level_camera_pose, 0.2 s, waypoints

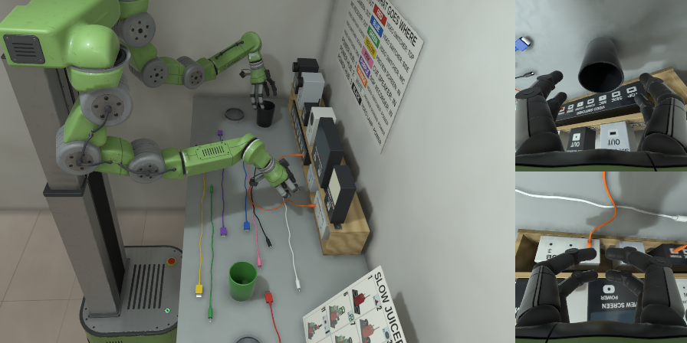R 201 957 968, 62 76 16, -25 0 97, 10, tips 18 -13 131, 18 13 131, -18 14 131, -18 -13 131. L 117 949 1492, 32 94 -16, 43 0 90, 111, tips 18 64 147, 18 -64 147, -18 -64 147, -18 64 147. Base. Camera 1070, 6 68 73, 100 -9 0
R550739492562576516475500597010t500500500i500500500m500500500r500500500 L529737623532594484543500590111t500500500i500500500m500500500r500500500 B500500500

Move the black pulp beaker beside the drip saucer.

L530744622533593484543500590111
